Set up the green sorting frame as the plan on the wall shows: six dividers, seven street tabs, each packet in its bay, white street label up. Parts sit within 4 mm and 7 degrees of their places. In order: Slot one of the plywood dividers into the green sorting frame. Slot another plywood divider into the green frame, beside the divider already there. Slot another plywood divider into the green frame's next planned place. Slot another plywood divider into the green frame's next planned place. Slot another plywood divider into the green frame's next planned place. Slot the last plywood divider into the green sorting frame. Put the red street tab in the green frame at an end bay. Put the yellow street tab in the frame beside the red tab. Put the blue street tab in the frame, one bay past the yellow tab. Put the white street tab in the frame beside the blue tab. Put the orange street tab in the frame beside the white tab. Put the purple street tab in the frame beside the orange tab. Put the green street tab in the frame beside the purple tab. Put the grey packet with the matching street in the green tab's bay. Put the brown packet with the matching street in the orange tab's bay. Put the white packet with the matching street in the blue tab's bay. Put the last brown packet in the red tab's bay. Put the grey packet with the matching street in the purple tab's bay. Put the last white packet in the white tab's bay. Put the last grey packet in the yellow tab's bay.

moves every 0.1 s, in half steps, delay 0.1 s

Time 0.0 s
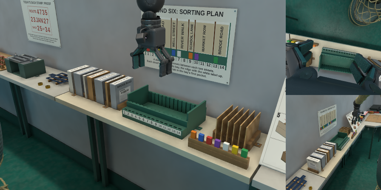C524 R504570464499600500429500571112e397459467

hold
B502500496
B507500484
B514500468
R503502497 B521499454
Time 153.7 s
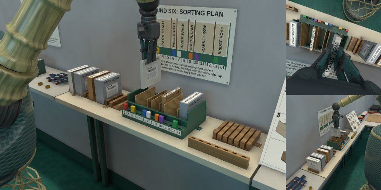C524 R507577522499600500423499563013e473471418

R530536479e519514494
R512530493e510508504
R500516500499500498500e502502506
R498504501
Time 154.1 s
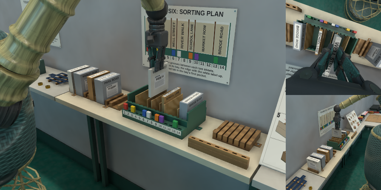C524 R511584519499600499422500563013e476473418

hold
hold
hold
hold
hold
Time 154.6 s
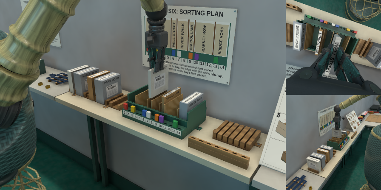C524 R511584519500600499422500563013e476473418

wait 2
R501502497
R502506495501500502500
R503508497
R502510499
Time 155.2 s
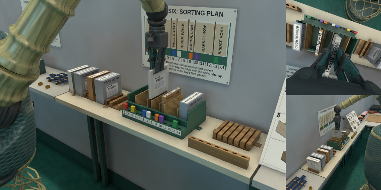C524 R512585519499600500422499563013e477474417

R498510501
R498510501
hold
hold
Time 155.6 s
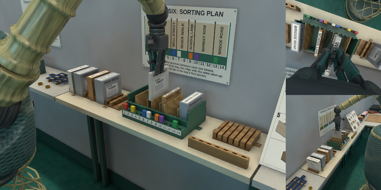C524 R511587519499600500422499563013e477474418

hold
hold
hold
R500508500
R498520501
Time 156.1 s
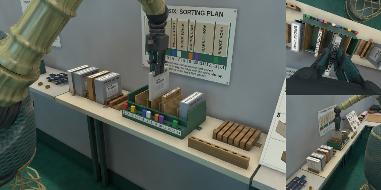C524 R512588519499600500422499563013e478475418

R498538501
R500554500e518516516
R500564500e521520519
R499564498e520518522
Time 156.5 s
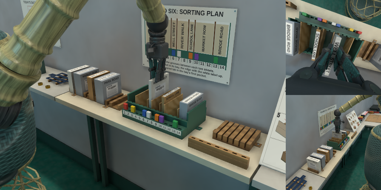C524 R512599519498600499422499563013e481478422

R497552499e515516520
R498538501e511512515
R498526501e506508510
R500516500500500500510e505506507
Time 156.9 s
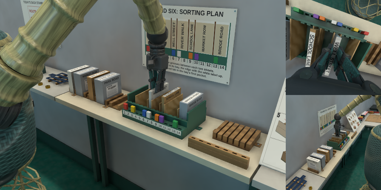C524 R511608519499600500423499563013e484480425

R500508500500500500507e503502503
hold
hold
R498498501
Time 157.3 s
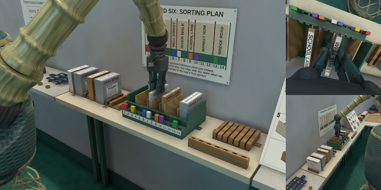C524 R511609519499600500423499563021e484481426

R498490501
R498478501
R498470501
R495468504
